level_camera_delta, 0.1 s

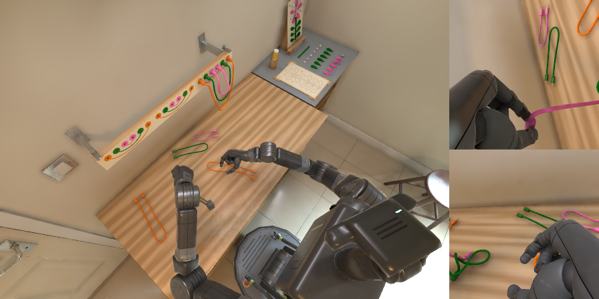R -20 941 410, -54 71 -45, -64 0 76, 18, tips 15 24 124, 15 71 125, 6 43 74, -10 40 66, -21 39 59. L -209 837 308, -60 80 9, -26 -9 -96, 2, tips 15 -34 125, 16 -58 127, 7 -45 63, -10 -42 56, -22 -42 51. Base. Camera 1100, -2 88 48, 100 2 0

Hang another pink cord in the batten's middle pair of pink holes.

R475519484500500500499t500500500i500500500m500500500l500500500 L499483499506515498498t501489497i501510497m500500500r500500500l501501500
